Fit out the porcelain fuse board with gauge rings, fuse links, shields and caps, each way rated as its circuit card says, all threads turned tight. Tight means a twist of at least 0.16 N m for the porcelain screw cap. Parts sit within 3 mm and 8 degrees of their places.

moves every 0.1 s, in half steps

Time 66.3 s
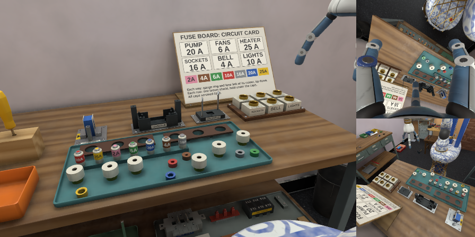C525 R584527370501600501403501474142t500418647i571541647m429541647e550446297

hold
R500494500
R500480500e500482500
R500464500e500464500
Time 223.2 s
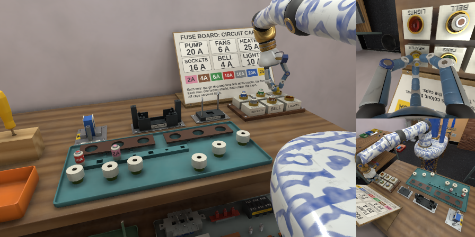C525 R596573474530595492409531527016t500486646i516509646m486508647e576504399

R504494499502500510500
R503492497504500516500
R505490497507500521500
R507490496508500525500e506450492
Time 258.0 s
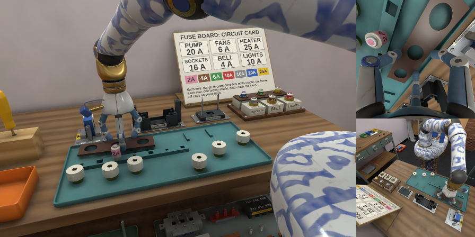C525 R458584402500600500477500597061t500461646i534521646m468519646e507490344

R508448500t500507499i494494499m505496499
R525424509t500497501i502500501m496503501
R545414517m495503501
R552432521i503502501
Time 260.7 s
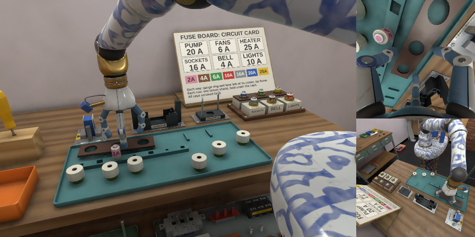C525 R459582401500600500481500598086t500449647i544525646m456525646e508487344

R500522500t500501500i499500500m501500500
R502512498500498500500t500504500i494497500m505497500
R502504498500496500500t500502500i498500500m501499500
R502502498500496500500t500504500i495498500m505497500
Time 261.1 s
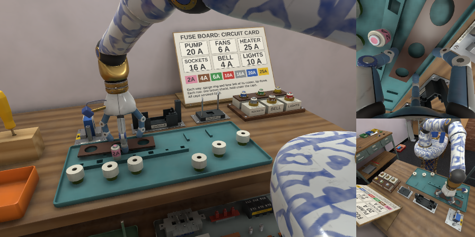C525 R460585401500600500479500598080t500452647i541524647m459524647e508488344

R502500498500494500500t500499500i501501500m499501500
R502502498500494500500t500499500
R500504498500496500500m498501500
R500506500
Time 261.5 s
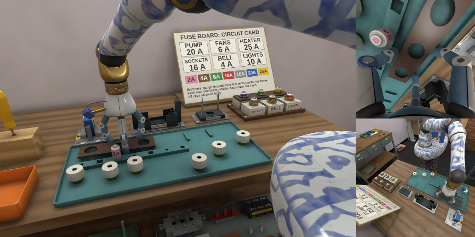C525 R460586401500600500476500597081t500451647i542525646m458524647e508488344

R500506500
R500504500
R500502500
R500502500
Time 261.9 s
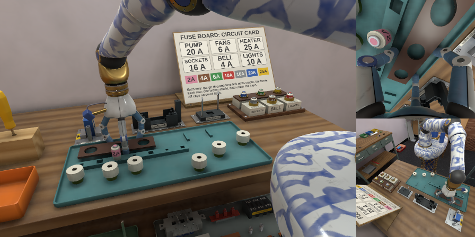C525 R460587401500600500476500597081t500451647i542525646m458524647e508489344

Rt500505500i496497500m504497500
hold
Rt500505500i496497500
Rt500499500i496497500m501500500
Rt500499500i496497500
Ri496497500
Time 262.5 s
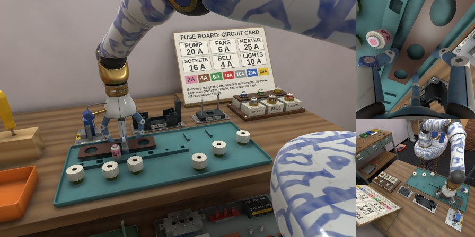C525 R460587401500600500476500597076t500452647i538523647m461523647e507489344

Rt500501500i499499500m501499500
Rt500506499i495497499m506496499
Rt500509499i491494498m510494498
Rt500511499i489493498m512493498
Rt500510499i491493498m509494498
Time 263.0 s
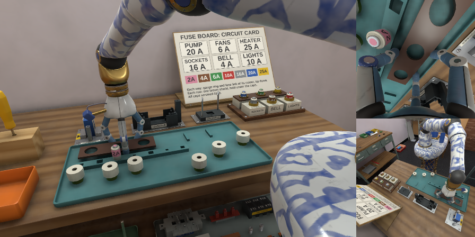C525 R460587401500600500476500597068t500454647i534522646m466521646e508489344

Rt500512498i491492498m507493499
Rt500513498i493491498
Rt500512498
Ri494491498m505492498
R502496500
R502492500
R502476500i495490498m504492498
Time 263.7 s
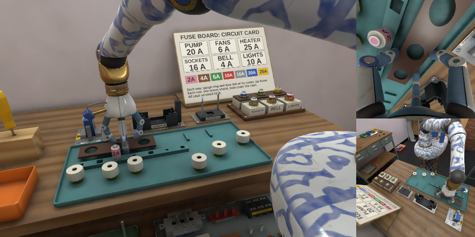C525 R460586401500600500476500597066t500454647i533521646m468521646e508488344

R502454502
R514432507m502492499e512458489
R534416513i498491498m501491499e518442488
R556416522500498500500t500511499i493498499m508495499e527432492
